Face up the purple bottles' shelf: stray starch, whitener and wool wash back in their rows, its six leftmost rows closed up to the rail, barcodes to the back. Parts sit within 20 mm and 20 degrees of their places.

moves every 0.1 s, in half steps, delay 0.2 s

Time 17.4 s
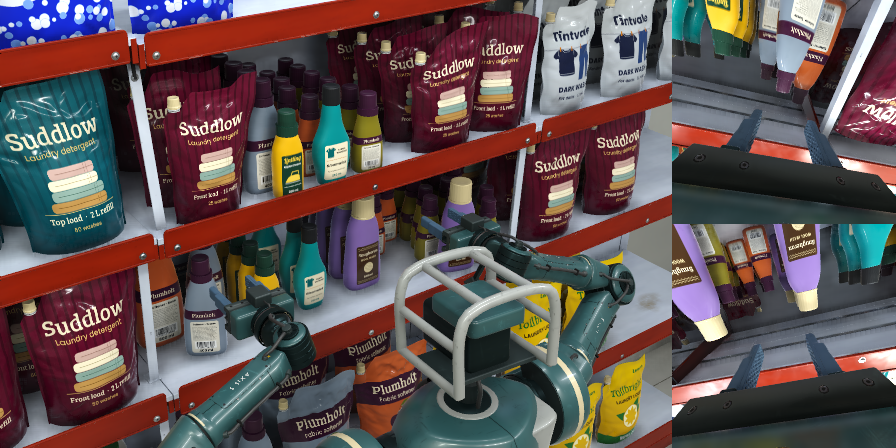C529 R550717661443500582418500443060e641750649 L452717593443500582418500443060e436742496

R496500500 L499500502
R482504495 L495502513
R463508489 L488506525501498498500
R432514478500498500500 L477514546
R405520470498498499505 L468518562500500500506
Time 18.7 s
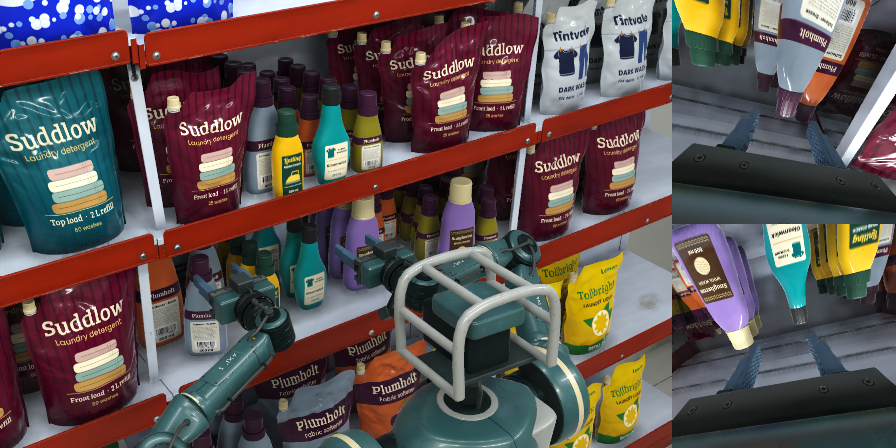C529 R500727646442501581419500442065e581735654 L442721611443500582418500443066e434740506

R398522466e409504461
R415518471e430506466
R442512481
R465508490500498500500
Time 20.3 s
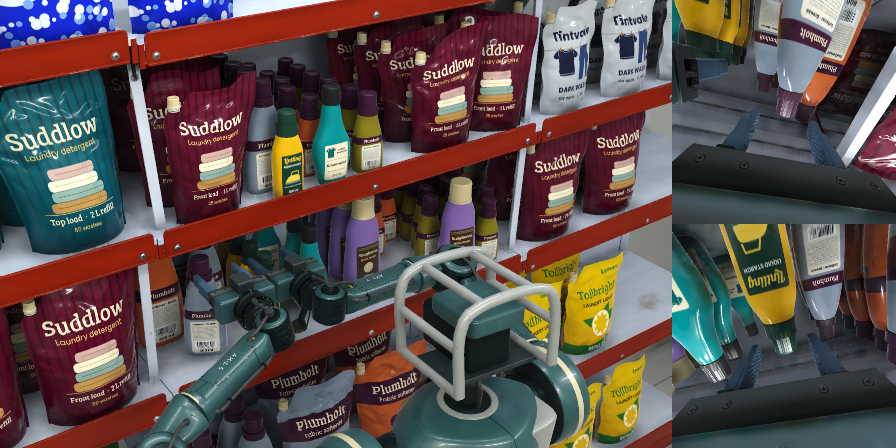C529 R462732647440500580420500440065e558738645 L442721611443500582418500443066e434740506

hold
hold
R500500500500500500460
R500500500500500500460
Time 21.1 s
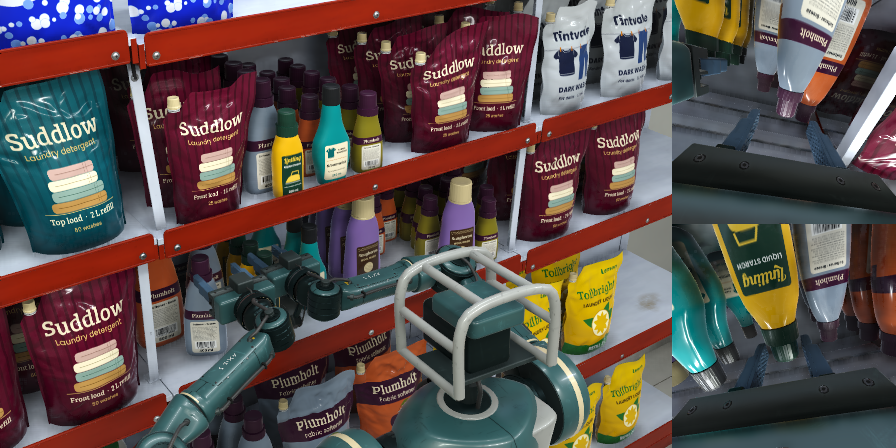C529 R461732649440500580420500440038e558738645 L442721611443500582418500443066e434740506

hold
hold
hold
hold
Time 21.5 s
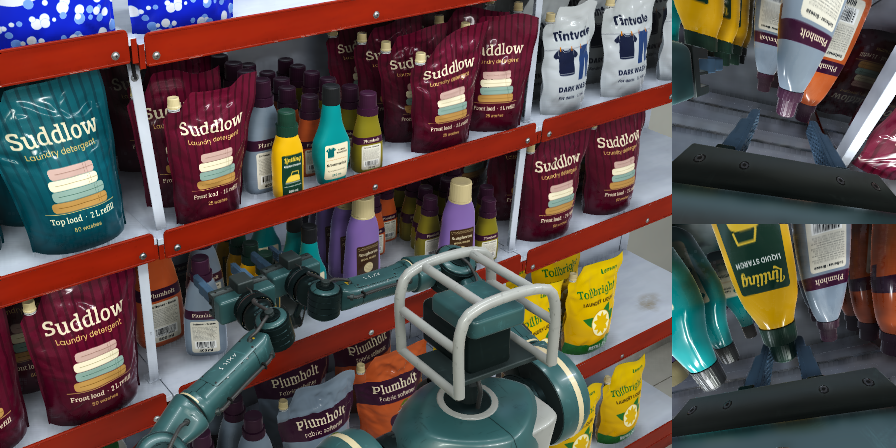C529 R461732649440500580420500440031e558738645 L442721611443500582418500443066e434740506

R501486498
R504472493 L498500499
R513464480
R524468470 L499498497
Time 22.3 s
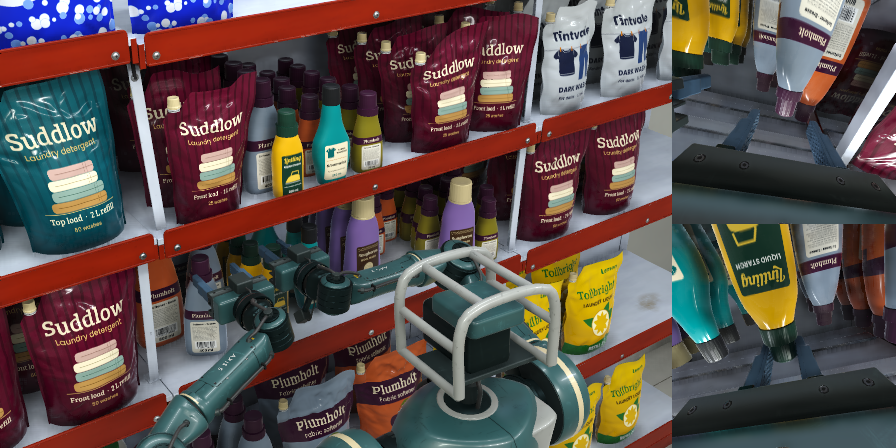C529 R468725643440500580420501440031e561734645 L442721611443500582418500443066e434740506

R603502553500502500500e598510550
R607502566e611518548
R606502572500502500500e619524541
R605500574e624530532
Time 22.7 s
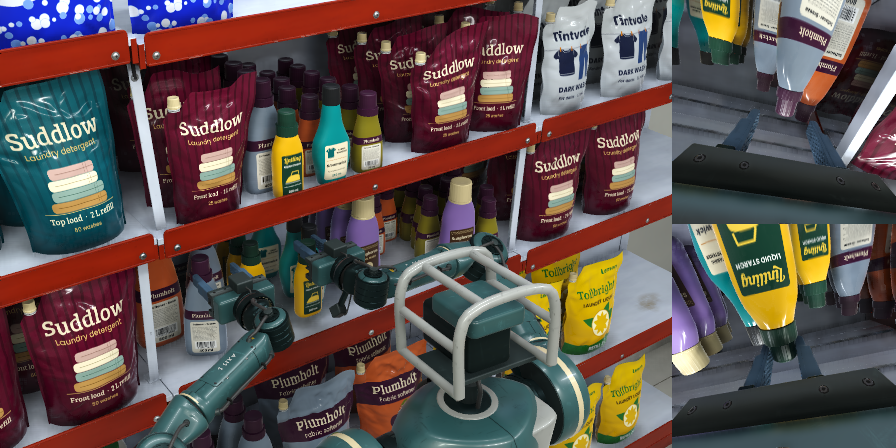C529 R488725652440500580420501440031e580736654 L442721611443500582418500443066e434741506

R603502573500502500500e625534521
R605502574e626540508
R605500574502504501500e630540496
R603500573e628542484
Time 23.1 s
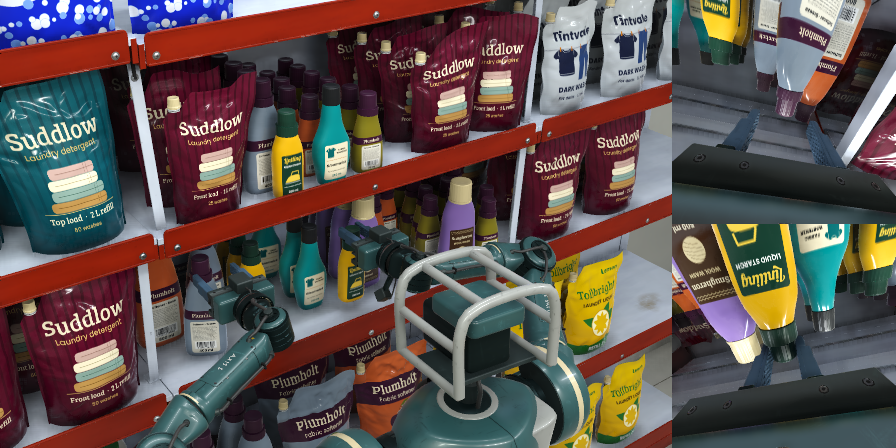C529 R511726668441500581419500441031e608743659 L442721611443500582418500443066e434740506

R603500571500502500500e620544473
R599502569e612542463
R586500559500502500500
R570500548
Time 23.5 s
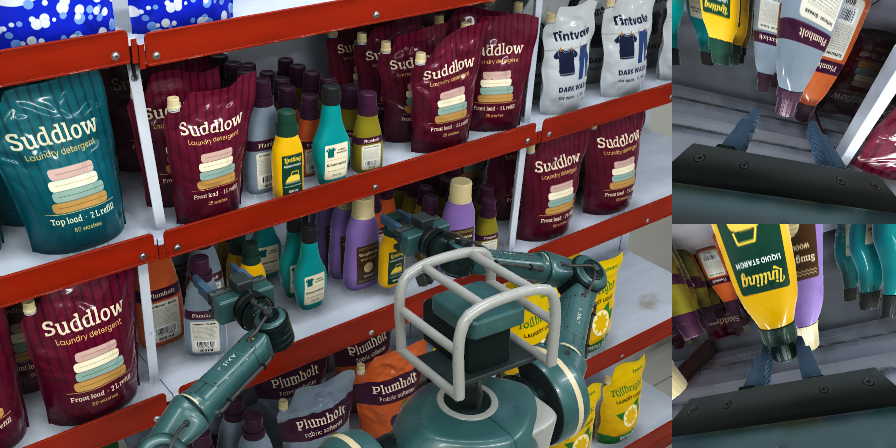C529 R532726684442500581419500442031e634752654 L442721611443500582418500443066e434741506

R546500532
R530500521
R513498509
hold
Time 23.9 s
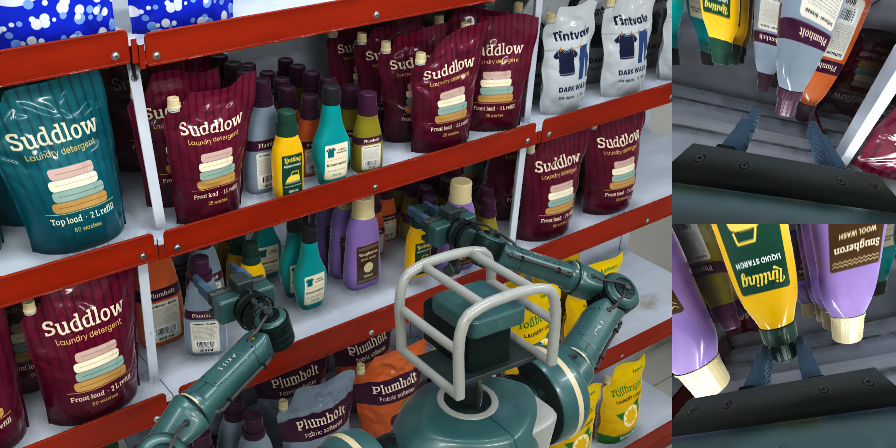C529 R544726691443500582418500443031e644757648 L442721611443500582418500443066e434740506

R500498500
hold
L499500502
R495500504 L491500511
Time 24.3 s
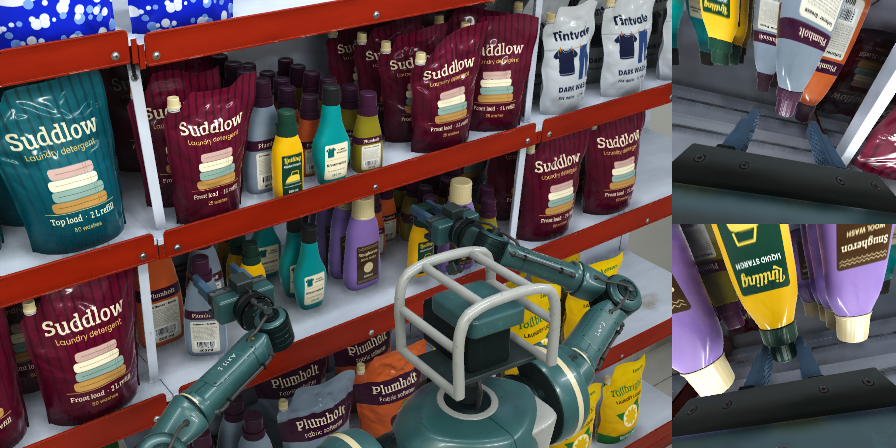C529 R544726692443500582418500443031e644757648 L442721611443500582418500443066e434740506

R490502510 L483502523
R489510512 L472502539
R491518511 L464502549
R493522508 L469500544
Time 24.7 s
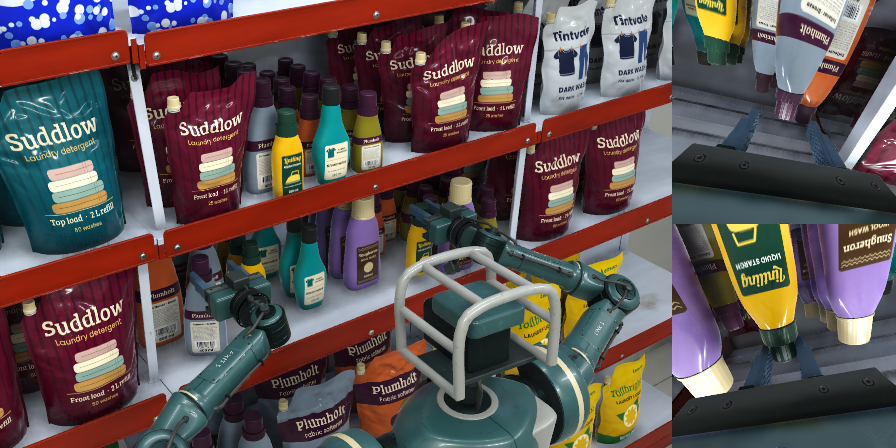C529 R543727693443500582418500443031e643757649 L438721616443500582418500443066e433740508

R496522503 L474500534
R498516499 L483500523
R500510500500502500500 L490500515
R500504500 L496500507
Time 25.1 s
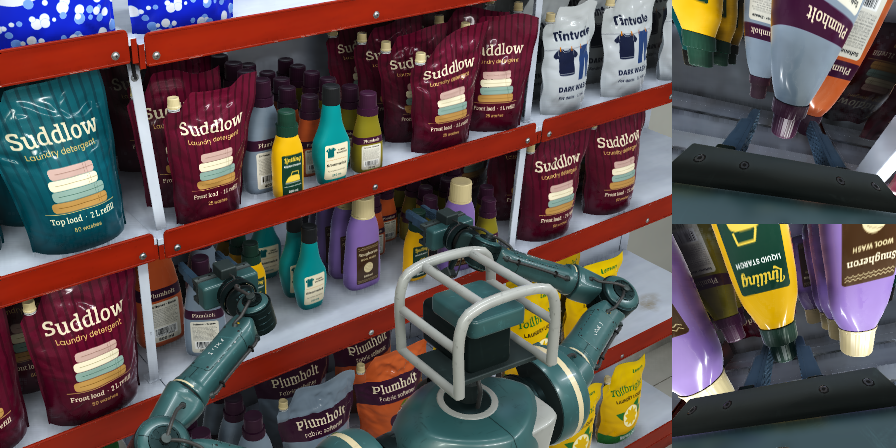C529 R542732694443500582418500443031e644759649 L433722624443500582418500443066e433739513

hold
L500500500
R500504500500500500531 L500500500498502499460
L500500500498502499460
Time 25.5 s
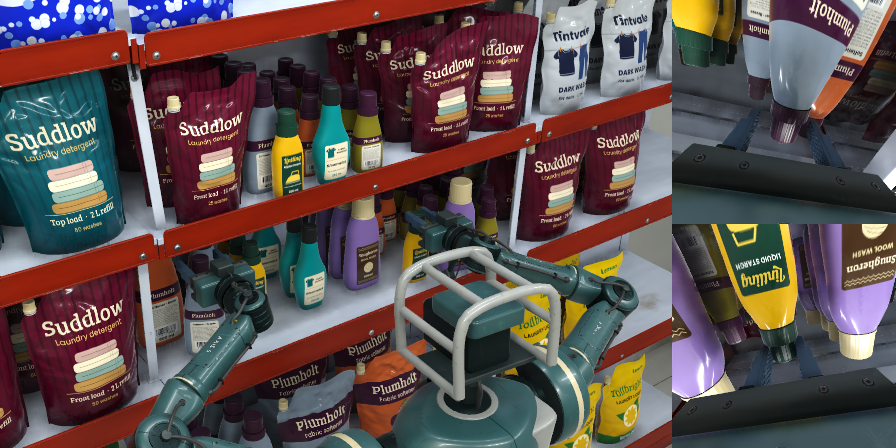C529 R542732694443500582418500443031e643759649 L432722625443500582418500443066e433739514

L500500500500500500460
L500500500500500500460
L500500500500500500460
L500498500500500500463
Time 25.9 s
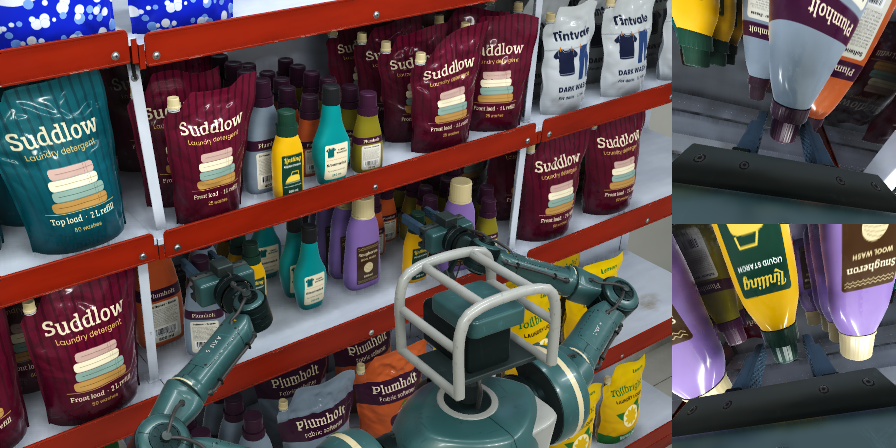C529 R542732694443500582418500443060e643759649 L432722625443501582418500443036e433739513

hold
hold
hold
hold
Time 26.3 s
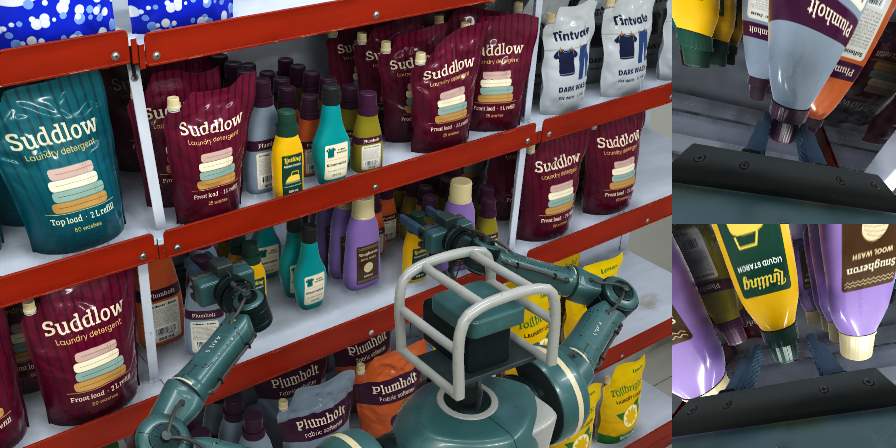C529 R542732694443500582418500443062e643759649 L432722625443501582418500443032e433739513

hold
hold
L502498501
hold
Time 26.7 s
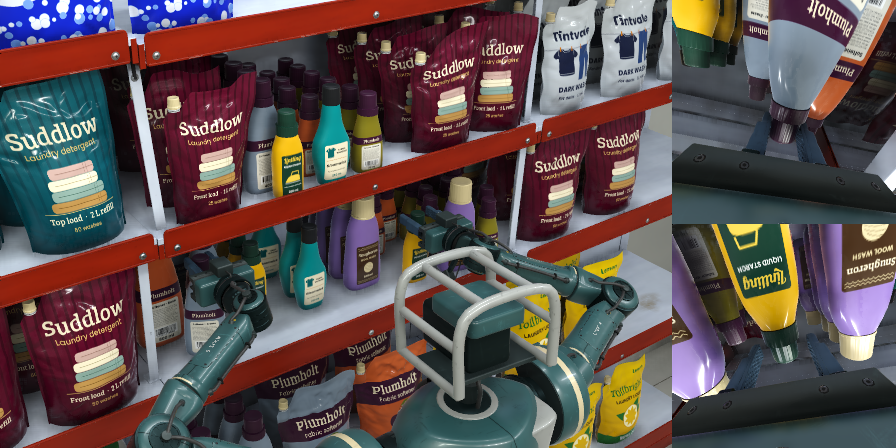C529 R542732694443500582418500443062e643759649 L432722625443501582418500443032e433739513

hold
hold
R509500487 L507486499502502501500
R519500474 L519472499502508501500
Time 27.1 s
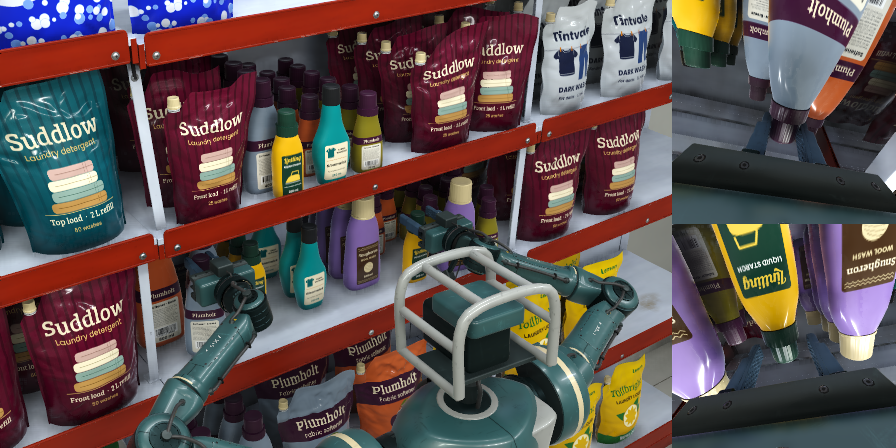C529 R542732694443500582418500443062e643759649 L432722625443501582418500443032e433738513

R521498462499494502500 L546464496502522501500
R514496450500488500508 L574466495500536500500
R495492435500474500500 L604476494500552500500
R476490420500460500500 L627488493500562500500
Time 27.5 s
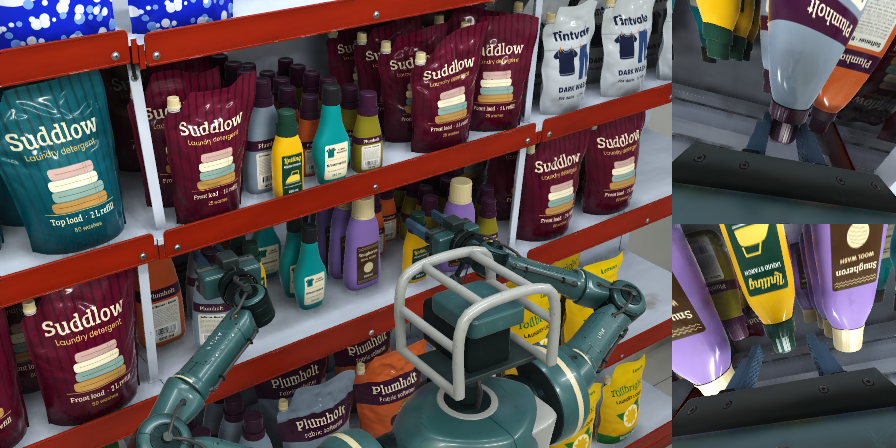C529 R545732687440500580420500440064e648760645 L441716625456501590410500456032e434737511

R458486402500446500500 L640494491502568501500
R450484388501436498500 L643496490502570501500e499508490
R449482381500432500500 L644498488500572500500e499502502
R450480379500430500500 L641500489500570500500e499496518
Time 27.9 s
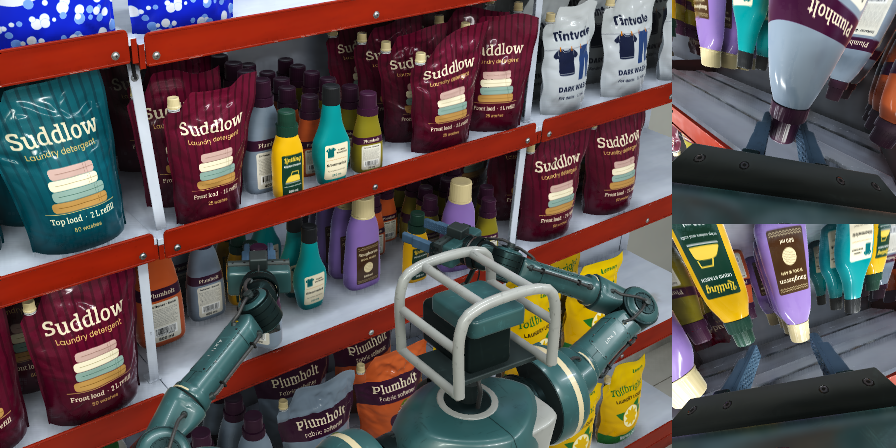C529 R537729667415500553447500415070e653761642 L470714623503501600400500503032e434739506

R450478379500430500500e484484512 L632498489502564501500e494498536
R453478383500432500500 L615498490502558501500e490506551
R457480392500438500500 L594498491502548501500e490510556
R461484405500444500500 L575498493501538498500e493510551
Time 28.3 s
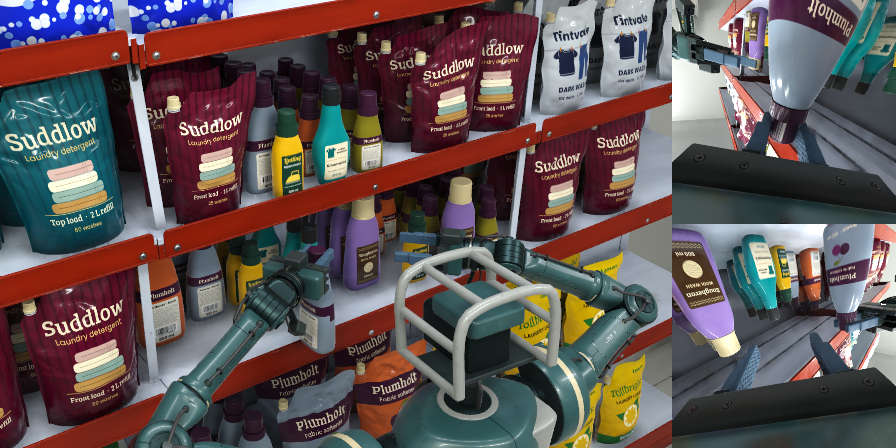C529 R527725641400500506494500400070e650758644 L497714621548501588412500548032e433738513

R467486423500454500500 L550498496501526498500e497508539
R477490439500464500500 L529500498500516500500e497508526
R485494457502476501500 L513500498
R491496475499484502500 L505498498
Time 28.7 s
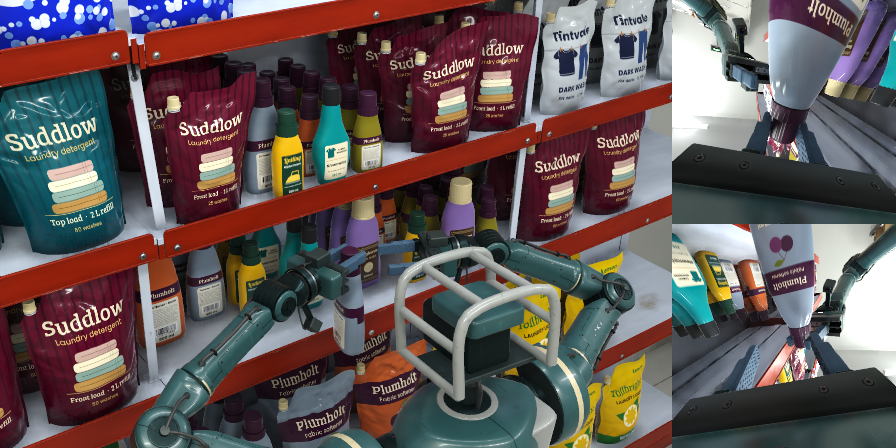C529 R521722624404500472528500404070e639757651 L509714620565501576424500565032e432740521

R496498486
R498500495500498500500
R500500500
hold
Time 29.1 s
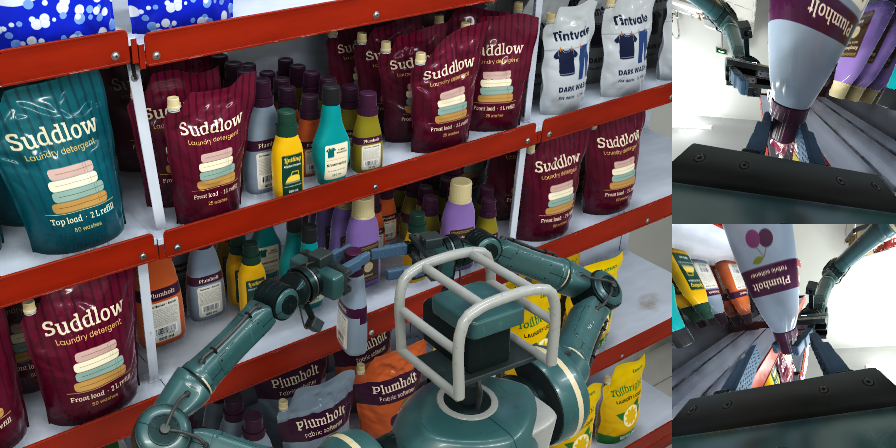C529 R519721620406500465535500406070e636757653 L510714619566501576424500566032e432740521

hold
hold
hold
L498500499
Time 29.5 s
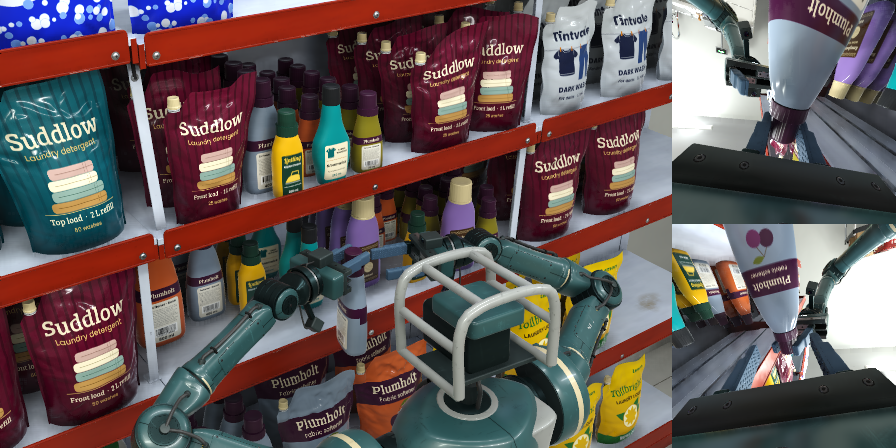C529 R520721621406500465535500406070e636757653 L510714619566501576424500566032e432740521

hold
hold
hold
R488500493
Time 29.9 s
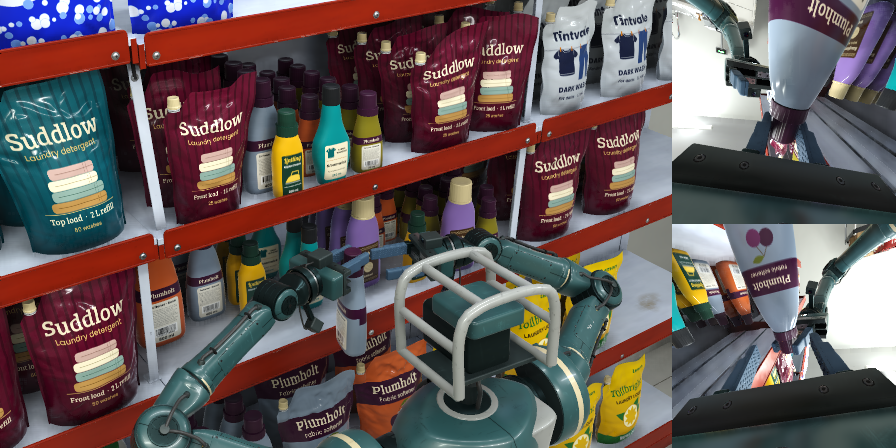C529 R519721621406500465535500406070e636758653 L509715619566501576424500566032e432740521

R472498489
R455498482
R447498480 L500498500
R450498479
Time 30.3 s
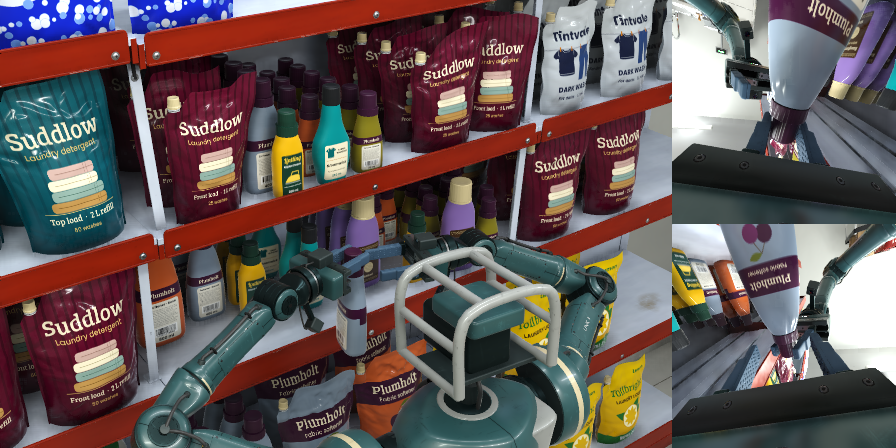C529 R514721619406500465535500406070e631754655 L509715619565501576424500565032e432740521

R459498484
R474498490
R485500494
R495500497
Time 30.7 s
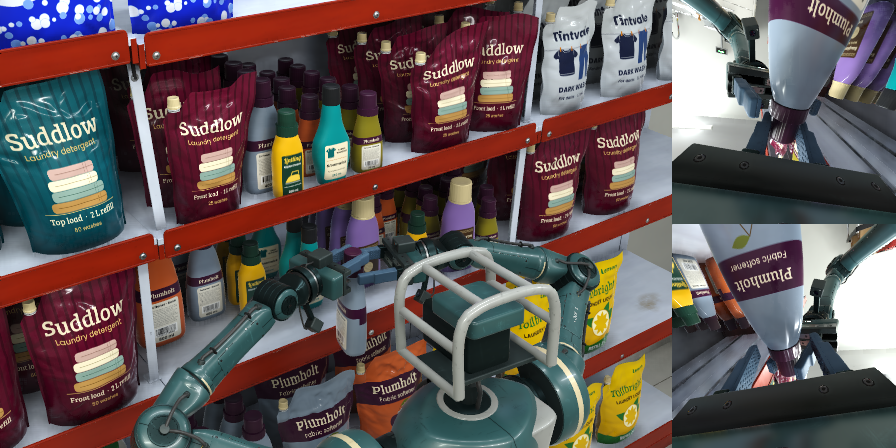C529 R505721615406500465535500406070e623749657 L509715619565501576424500565032e432740521

hold
hold
R500500500500500500460
R500500500500500500460e502492497
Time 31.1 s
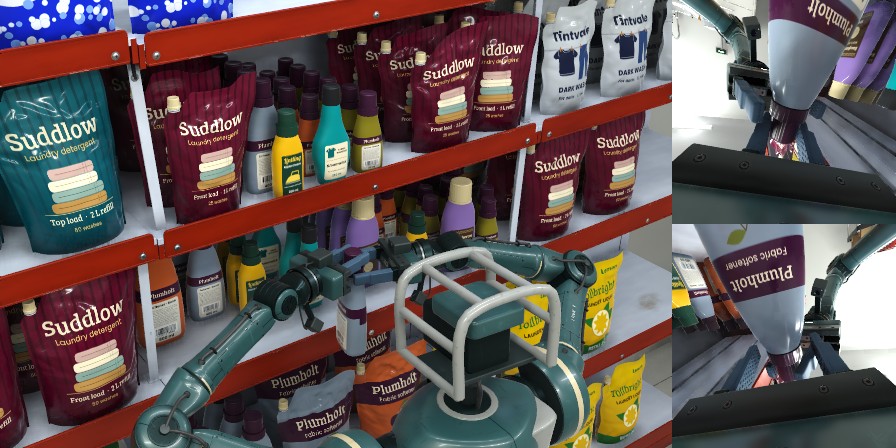C529 R504721615406500465535500406070e622748657 L509715619565501576424500565032e432740521

R500500500500500500460
R501500498500500500460
R501500498500500500460
R500498500500500500460
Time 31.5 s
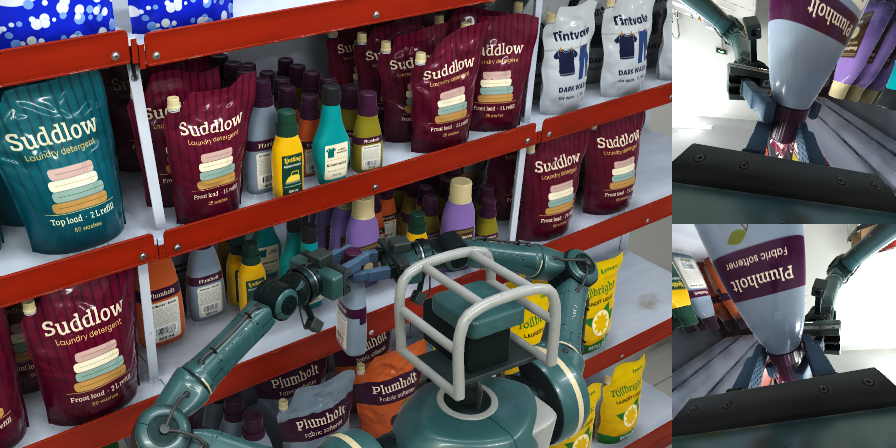C529 R504721615406500465535500406043e623747657 L509715620565501576424500565032e432740521

R500498500500500500490
R500500500500500500490
R500500500500500500490
hold
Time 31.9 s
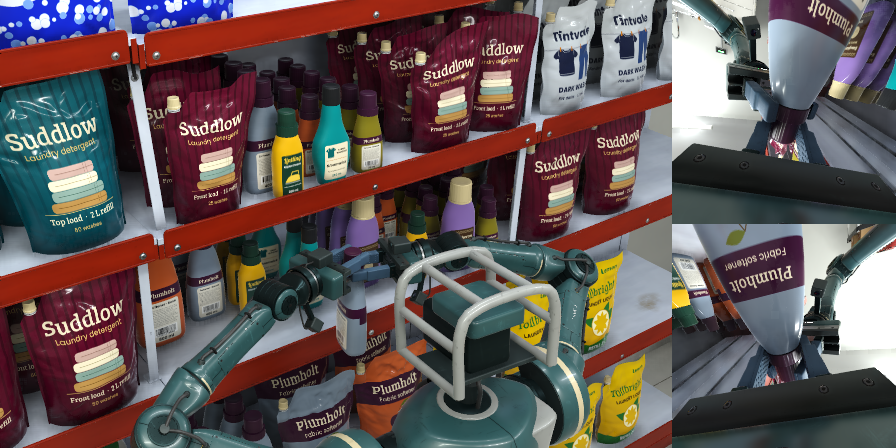C529 R504721615406500465535500406042e623747657 L509715620565501576424500565032e432740521

hold
hold
hold
hold
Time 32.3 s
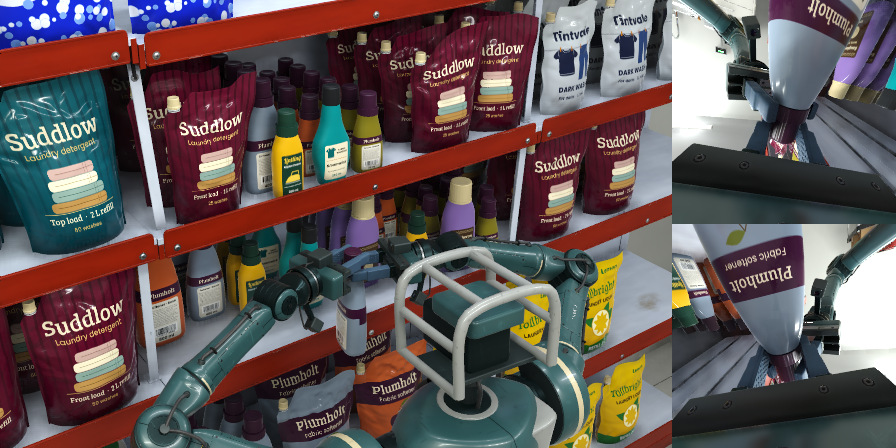C529 R504721615406500465535500406042e623747657 L509715620565501576424500565032e432740521

Le506486490
Le510476483
Le511474481
Le511476483
